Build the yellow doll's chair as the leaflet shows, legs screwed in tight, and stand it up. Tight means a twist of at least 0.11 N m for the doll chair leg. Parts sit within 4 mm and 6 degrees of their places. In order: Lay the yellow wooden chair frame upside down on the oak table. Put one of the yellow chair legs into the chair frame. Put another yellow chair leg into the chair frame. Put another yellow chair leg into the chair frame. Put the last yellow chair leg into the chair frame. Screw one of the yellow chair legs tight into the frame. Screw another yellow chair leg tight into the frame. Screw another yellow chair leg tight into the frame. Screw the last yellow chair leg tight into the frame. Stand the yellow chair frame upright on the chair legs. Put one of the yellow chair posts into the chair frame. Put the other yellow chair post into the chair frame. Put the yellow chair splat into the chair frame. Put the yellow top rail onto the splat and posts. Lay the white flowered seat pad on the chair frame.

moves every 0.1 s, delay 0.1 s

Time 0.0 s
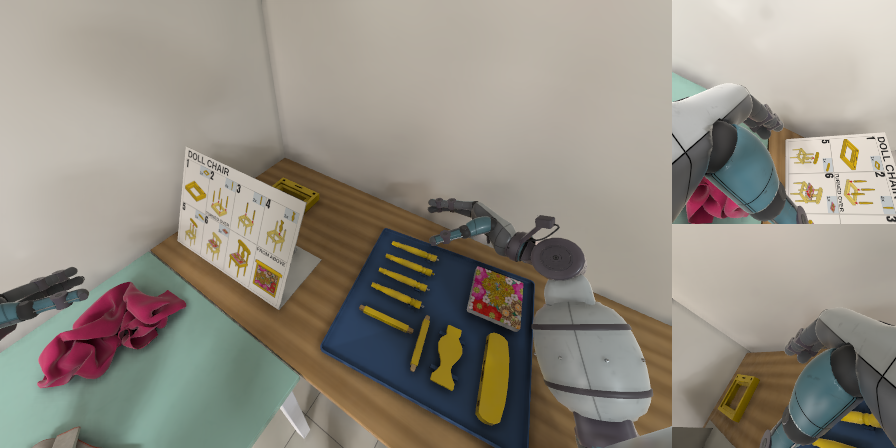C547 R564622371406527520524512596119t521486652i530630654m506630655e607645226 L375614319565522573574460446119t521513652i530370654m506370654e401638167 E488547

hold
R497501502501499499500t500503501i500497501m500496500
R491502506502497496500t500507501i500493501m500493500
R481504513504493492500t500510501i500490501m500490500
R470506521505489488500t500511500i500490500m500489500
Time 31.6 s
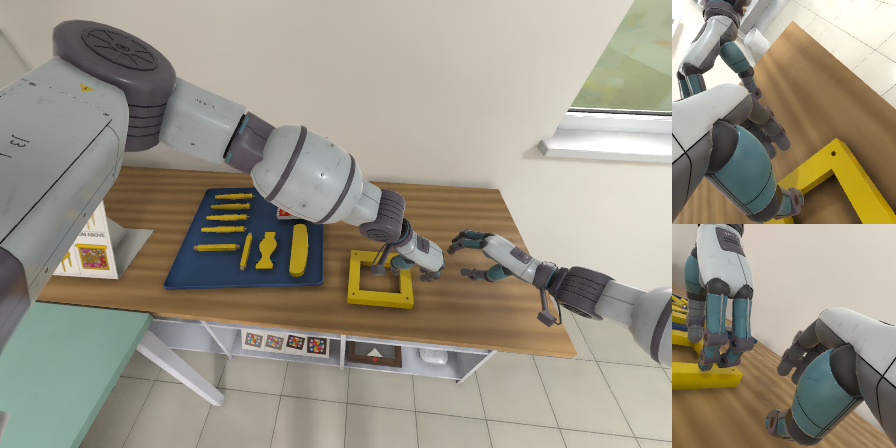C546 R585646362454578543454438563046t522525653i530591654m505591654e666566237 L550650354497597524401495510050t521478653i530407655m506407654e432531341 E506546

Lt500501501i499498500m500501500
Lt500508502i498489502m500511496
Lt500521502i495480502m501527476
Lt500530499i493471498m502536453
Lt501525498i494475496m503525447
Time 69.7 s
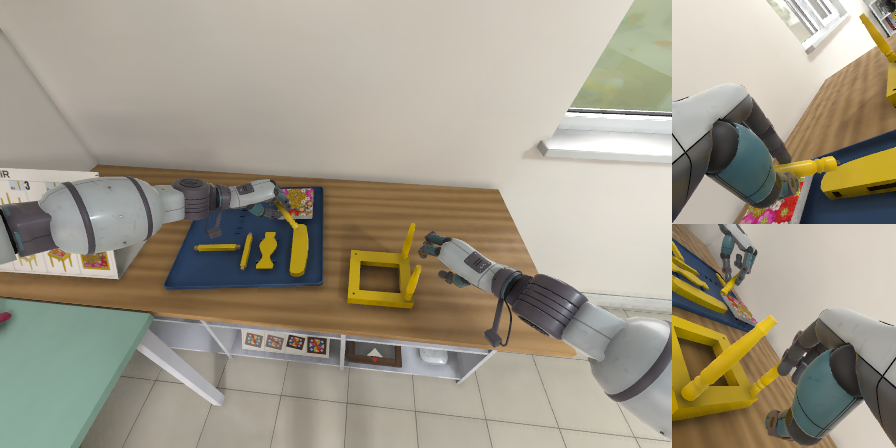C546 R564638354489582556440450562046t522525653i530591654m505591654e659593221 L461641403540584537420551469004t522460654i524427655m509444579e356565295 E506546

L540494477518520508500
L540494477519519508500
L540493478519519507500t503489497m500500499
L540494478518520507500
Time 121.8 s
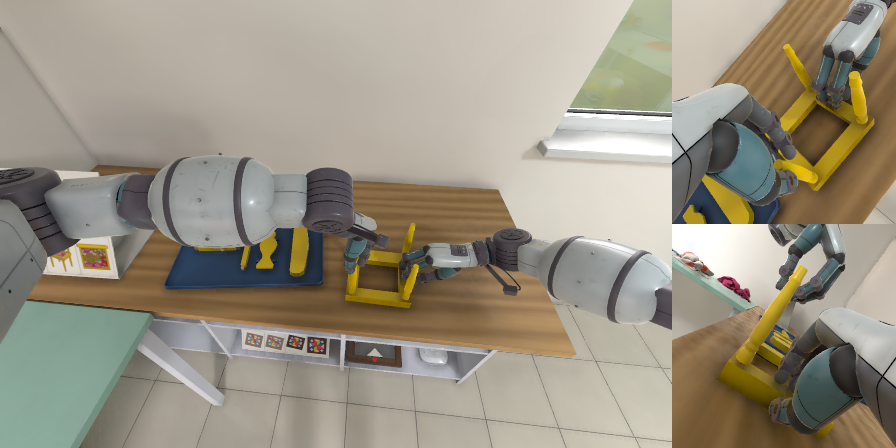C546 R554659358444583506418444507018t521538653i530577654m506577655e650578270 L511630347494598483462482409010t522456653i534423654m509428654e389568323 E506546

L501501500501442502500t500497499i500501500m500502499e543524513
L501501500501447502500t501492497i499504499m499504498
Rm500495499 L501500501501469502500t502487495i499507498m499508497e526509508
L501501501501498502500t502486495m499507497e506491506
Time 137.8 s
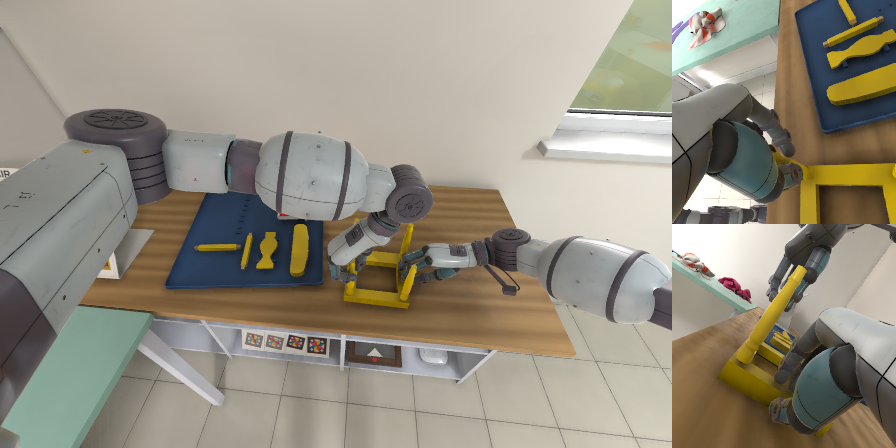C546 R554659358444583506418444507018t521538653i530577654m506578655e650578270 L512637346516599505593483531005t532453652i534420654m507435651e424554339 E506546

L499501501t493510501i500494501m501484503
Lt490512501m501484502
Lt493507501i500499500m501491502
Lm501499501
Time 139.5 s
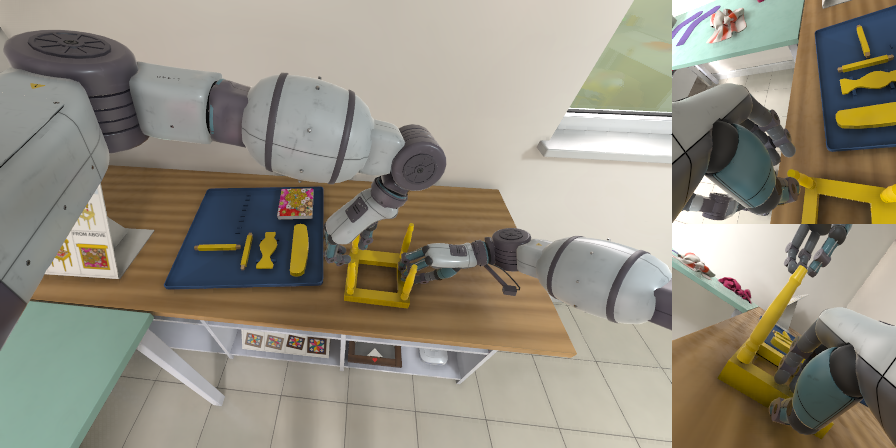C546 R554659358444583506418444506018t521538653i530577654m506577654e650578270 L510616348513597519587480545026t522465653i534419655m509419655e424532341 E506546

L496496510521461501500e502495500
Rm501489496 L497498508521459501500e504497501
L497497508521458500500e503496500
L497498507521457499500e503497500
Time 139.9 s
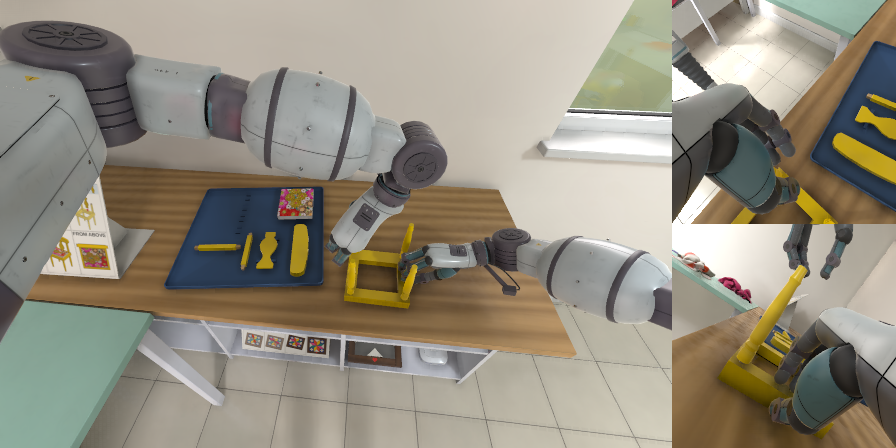C546 R554659358444583506418444506018t521538653i530577654m506577654e650578270 L507614352491587549550461577026t522465653i534419655m509419655e425529340 E506546

L497497506520457499500e502497500
L498499505519457498500e503499501
L499498507519458498500e503498501
L500499507519458498500e501498500
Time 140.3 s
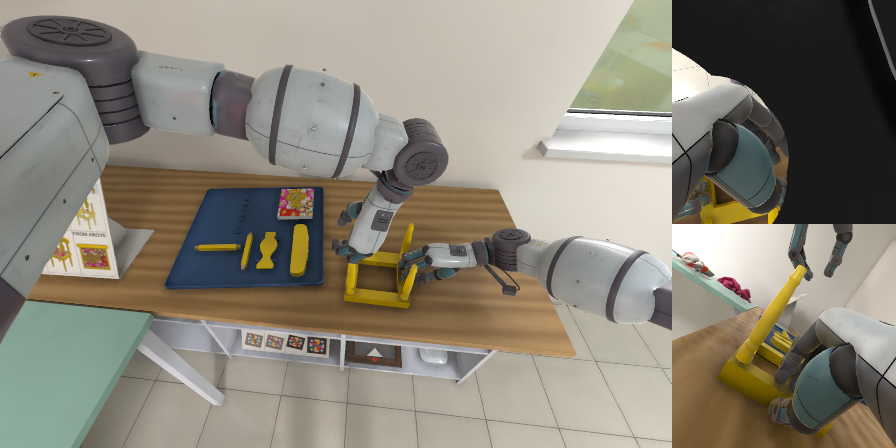C546 R554659358444583506418444507018t521538653i530577654m506577654e650578270 L505613355458571556498438578026t522465653i534419655m509419655e426528341 E506546

L500498507519457497500e502498500
Rm500489496 L501500506518457496500e500499500
L501502506518457496500e499500500
L502500507518457496500e498498499
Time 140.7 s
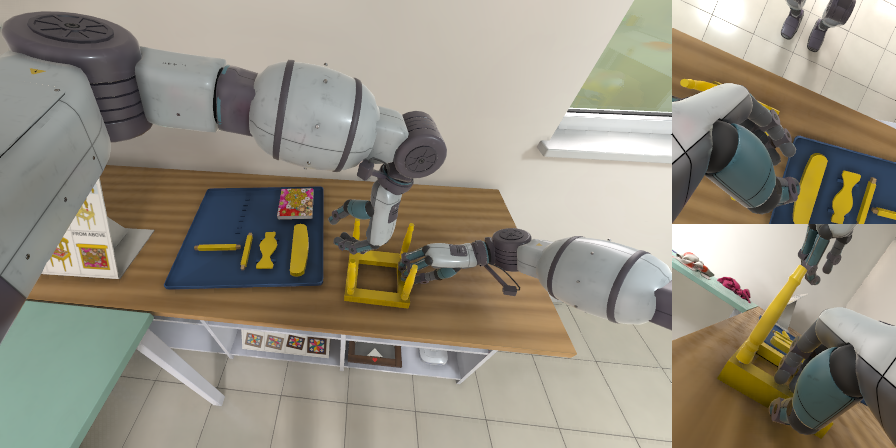C546 R554659358444583506418444507018t521538653i530577654m506577654e650578270 L503611356429560537456422544026t522465653i534419655m509419655e427528341 E506546

L503501508518457496500e497498499
L504502509518457495500e496499499
L505503509518457495500e494499499
L505503510518457494500e494500499
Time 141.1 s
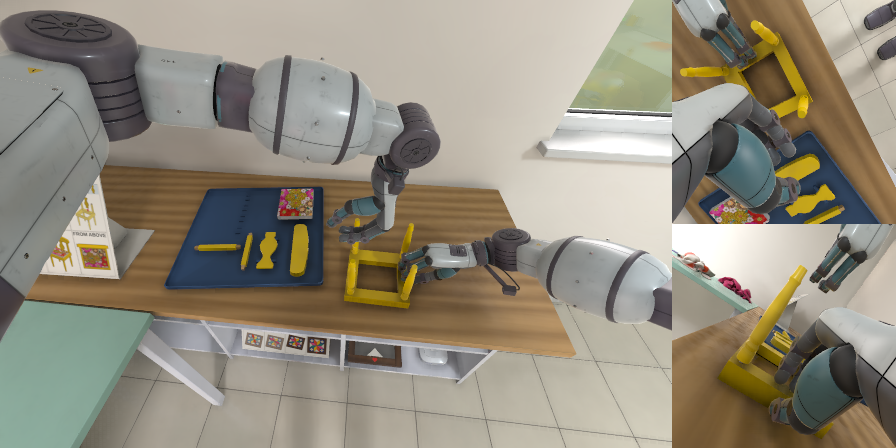C546 R554659358444583506418444506018t521538653i530577654m506577654e650578270 L504612358419559502441420488026t522465653i534419655m509419655e427527341 E506546

Rm501490497 L505504511518458494500e493500499
L505503512518458494500e493500499
L506503513518457493500e494501499
L506502515518457493500e492500498
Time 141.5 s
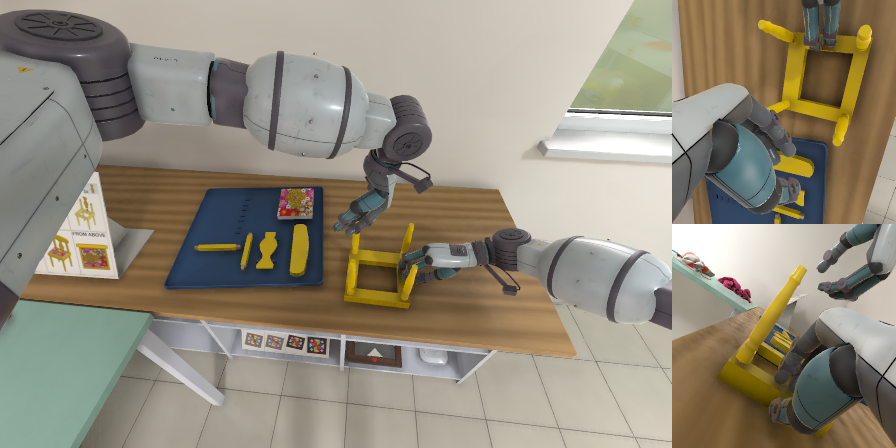C546 R554659358444583506418444507018t521538653i530577654m506577654e650578270 L506613361433569471460434436026t522465653i534419655m509419655e425527340 E506546

L506503516518458492500e494502499
L506503516519458492500e494503499
L505503515519458492500e494504499
L505500517519458492500e495503499
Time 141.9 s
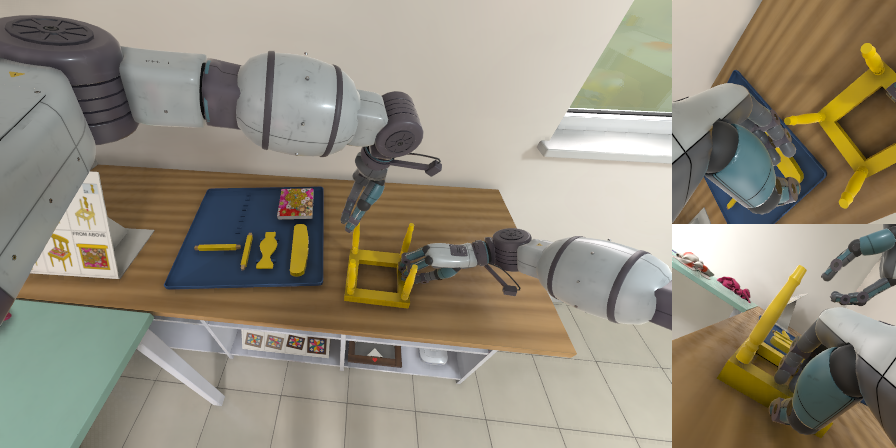C546 R554659358444583506418444507018t521538653i530577654m506577655e650578270 L510615367466584458504457410026t522465653i534419655m509419655e422528340 E506546

Rm500490496 L504501518519458491500e497506500
L504502518519459491500e497507500
L503503518519460491500e499508500
L503507515516467492500e502510501
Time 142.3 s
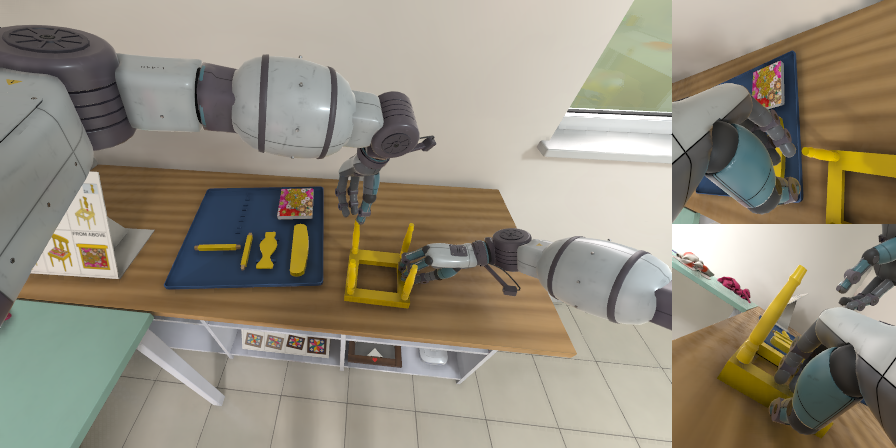C546 R554659358444583506418444507018t521538653i530577654m506577654e650578270 L513615375500596472554477419026t522465653i534419655m509419655e420530339 E506546

Rm500490497 L503513511512475494500
L503516506507486497500
L502514503503494499500
L501509502
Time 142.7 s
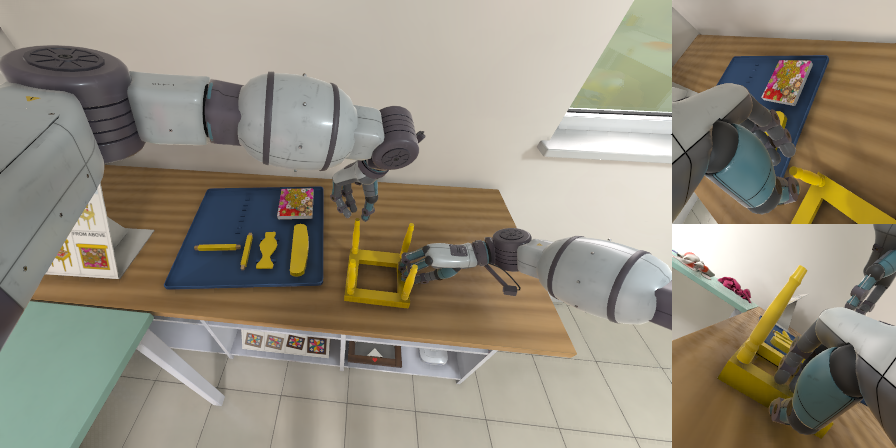C546 R554659358444583506418444506018t521538653i530577654m506577654e650578270 L514620379514598489576482437026t522465653i534419655m509419655e421535340 E506546

hold
hold
L501505501
L501509501500500501500
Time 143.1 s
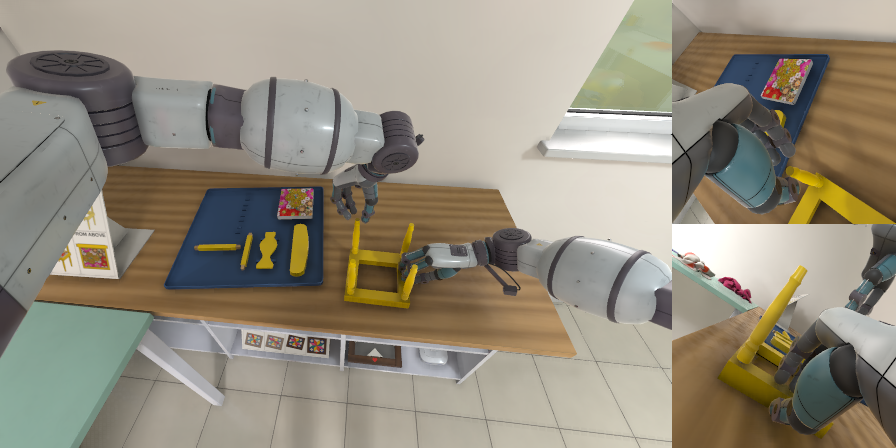C546 R554659358444583506418444506018t521538653i530577654m506577654e650578270 L514621379514598489576483437026t522465653i534419655m509419655e421536340 E506546

L501514501
L501517501500500500500
L501516500e501505500
Rm501491496 L501511501
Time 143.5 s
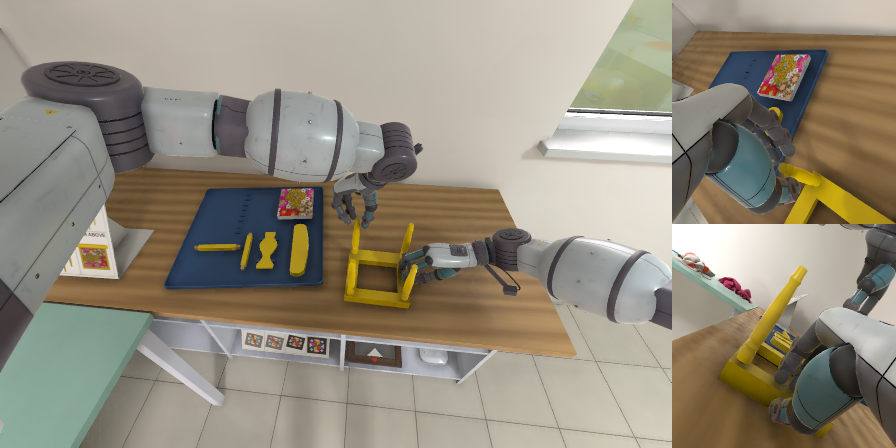C546 R554659358444583506418444506018t521538653i530577654m505577655e650578270 L515627379513599489576483437026t522465653i534419655m509419655e422539340 E506546

hold
hold
Rm500491497
L500501500t500498500i500504500m500504500
Lt500496500i500505500m500505500
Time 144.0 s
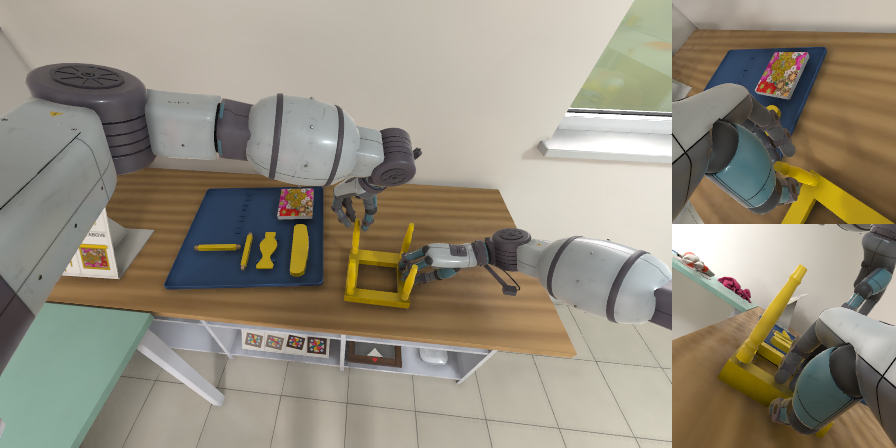C546 R554659358444583506418444507018t521538653i530577654m506577654e650578270 L515629379513599489576483437026t522465653i534419655m509419655e423540340 E506546

Li500505500m500505500
Lt500496500i500505500m500505500
Lt500497500i500505500m500505500
Rm501490498 Lt499497500i500505500m500505500
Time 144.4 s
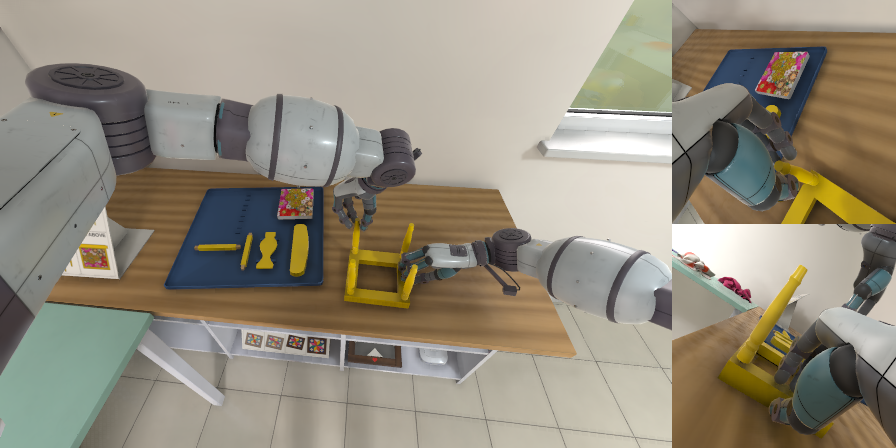C546 R554659358444583506418444506018t521538653i530577654m506578654e650578270 L515629379513599489576483437016t522461653i534425655m509424655e423540340 E506546

Lt499497500i500506500m500506500
Lt500496500i500506500m500506500
Li500506500m500506500
Li499502499m500502499
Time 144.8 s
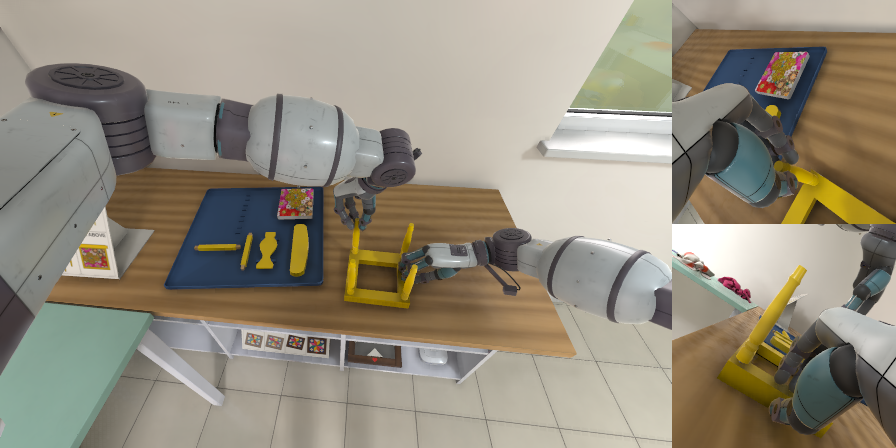C546 R554659358444583506418444507018t521538653i530577654m506577655e650578270 L515629379513599489576483437007t521458653i534431655m509431655e423540340 E506546

Lt501491497i498504498m499504497
Rm500491497 Lt501485495i498506497m499506496
Lt501484495i498507497m499507496
Lt501489497m500505498
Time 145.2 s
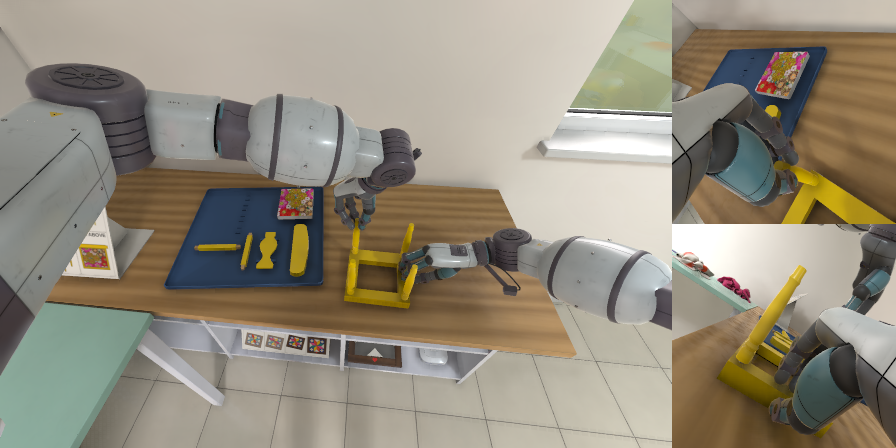C546 R554659358444583506418444507018t521538653i530577654m506577655e650578270 L515629379513599489576483437004t522456653i534432655m509432654e423540340 E506546

hold
Rm500491496
hold
L501500502500513500500
L501500502499537500500e478490495
L501501502499554499500
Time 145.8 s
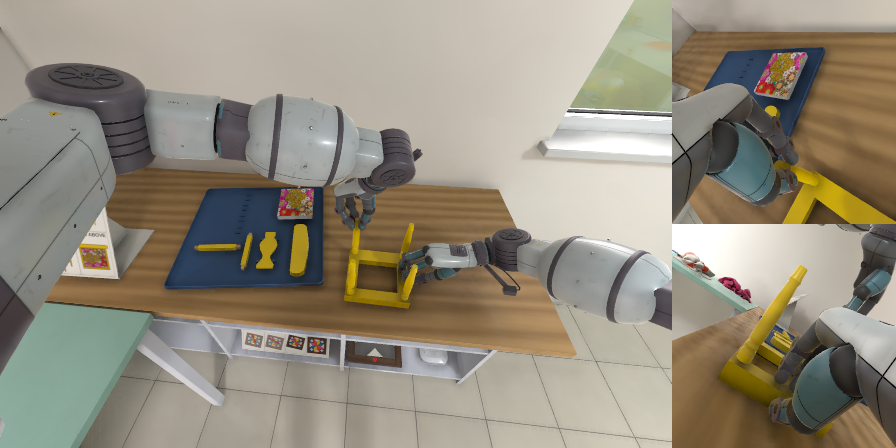C546 R554659358444583506418444506018t521538653i530577654m506577654e650578270 L515629379512599488572483432003t522456653i534432655m509433654e422540340 E506546

L501501501499559499500t500488496i498508497e463488489
L501501500500557499500t500485495i498509497m500506497
L501501500500553499500e469491489
Rm501491498 L500501500499549499500i498510497e476486491
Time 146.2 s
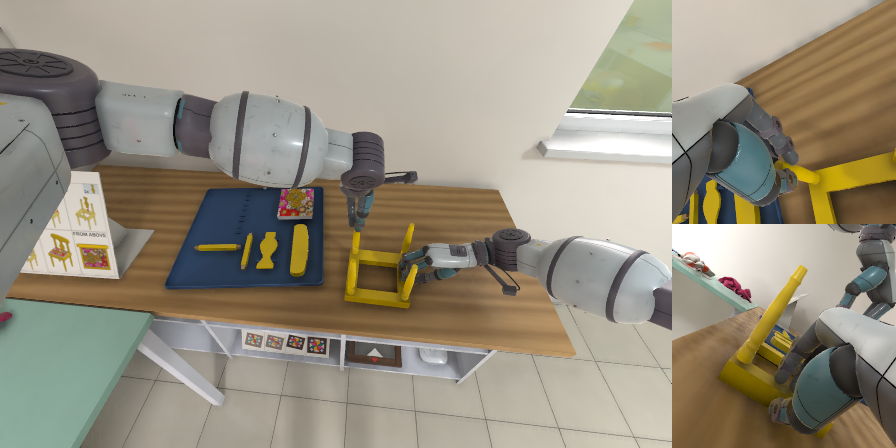C546 R554660358444583506418444506018t521538653i530577654m506577654e650578270 L515630380499598483501483402003t522456653i534432655m509433654e409535337 E506546

L500501500499545499500
L500501500498540499500e488493495
Rm500491497 L500501500498537499500
L500501500498536499500
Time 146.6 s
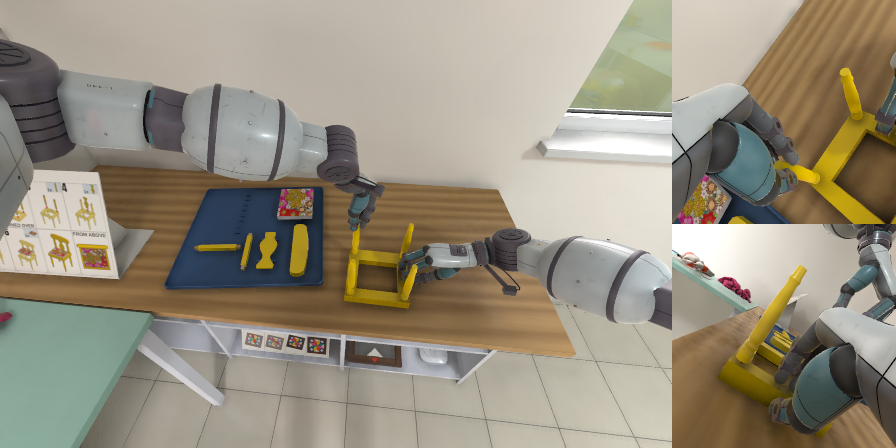C546 R554659358444583506418444507018t521538653i530577654m506577655e650578270 L515629379488598487441483421003t522456653i534432655m509433654e402531334 E506546

L500501500498535499500e497505499
L500501500498534499500
L500501499498534500500e502511501
L499501499498535500500e506511503
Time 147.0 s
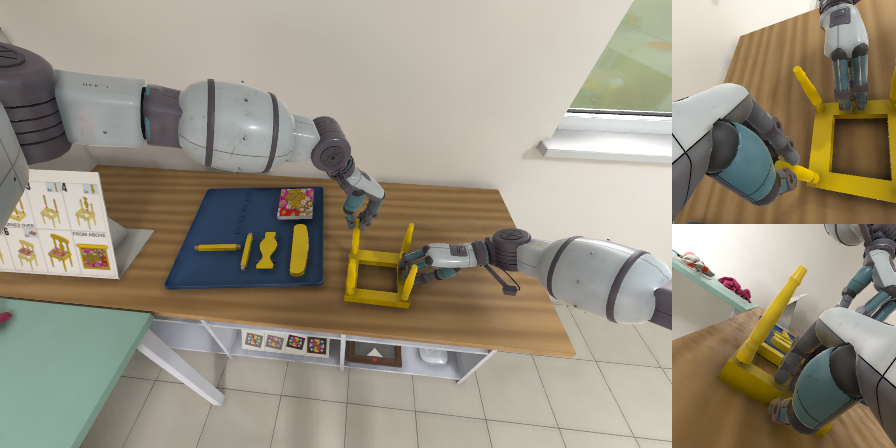C546 R554659358444583506418444506018t521538653i530577654m506577654e650578270 L515629380484599494410483461003t522456653i534432655m509433654e401533333 E506546

L499501500498535500500
L500501500498535500500
L499501500499538501500e516518506
L499501500499543501500
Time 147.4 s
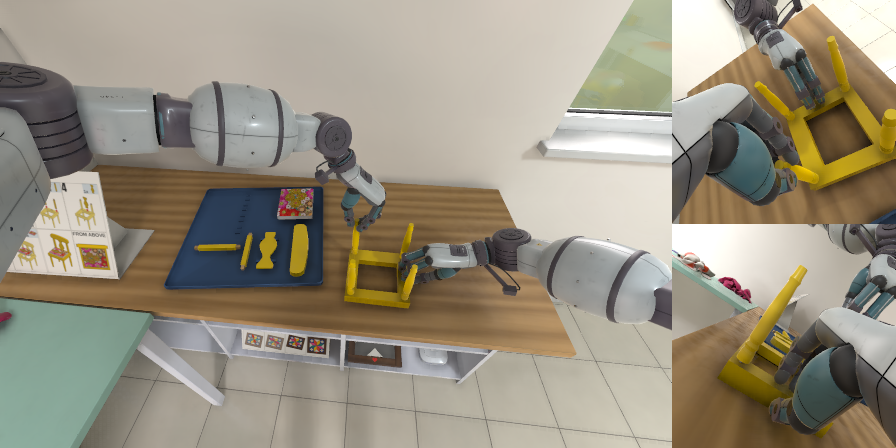C546 R554659358444583506418444506018t521538653i530577654m506577654e650578270 L515629380484599502402483509003t522456653i534432655m509432654e404539335 E506546

L499501500499547501500e529514509
L498501500498552502500
L498501500499556502500e541505511
L498501501499559502500
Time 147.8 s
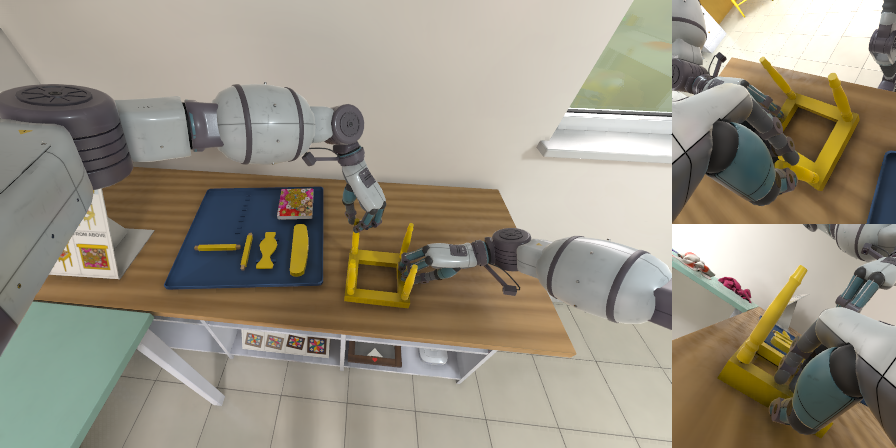C546 R554659358444583506418444506018t521538653i530577654m506577655e650578270 L515629380489599513429483569003t522455653i534432655m509432654e414546338 E506546

L498501501500560502500e542496509
L498501502500561503500
L498501502500561503500e532489505
Rm501491497 L498501502501560502500e526486505
